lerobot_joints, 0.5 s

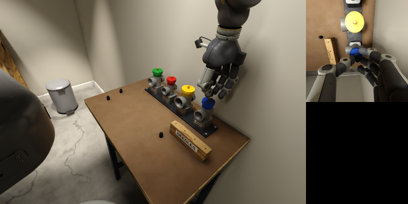R joints 15 39 -7 101 -4 43 -14, 602 -195 175, 6 -2 -100, 92 -38 6, 11, tips 0 -17 175, 30 13 177, 0 18 178, -30 13 177. Torso joints 886. Camera 118 -279 458, 65 45 -61, 58 -81 3
{"j1.pos": 14.6, "j2.pos": 39.1, "j3.pos": -6.6, "j4.pos": 101.0, "j5.pos": -4.4, "j6.pos": 42.6, "j7.pos": -13.8, "grip.pos": 7, "thumb_x.pos": 0.0, "thumb_y.pos": -16.7, "thumb_z.pos": 174.9, "index_x.pos": 30.3, "index_y.pos": 12.8, "index_z.pos": 176.9, "middle_x.pos": 0.0, "middle_y.pos": 18.0, "middle_z.pos": 178.1, "ring_x.pos": -30.3, "ring_y.pos": 12.5, "ring_z.pos": 177.0, "t1.pos": 886.1}

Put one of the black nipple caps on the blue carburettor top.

{"j1.pos": 15.5, "j2.pos": 39.1, "j3.pos": -5.7, "j4.pos": 103.2, "j5.pos": -2.3, "j6.pos": 37.6, "j7.pos": -13.4, "grip.pos": 0, "thumb_x.pos": 0.0, "thumb_y.pos": -14.1, "thumb_z.pos": 173.9, "index_x.pos": 30.3, "index_y.pos": 12.9, "index_z.pos": 176.9, "middle_x.pos": 0.0, "middle_y.pos": 14.4, "middle_z.pos": 176.9, "ring_x.pos": -30.3, "ring_y.pos": 12.7, "ring_z.pos": 176.9, "t1.pos": 886.1}
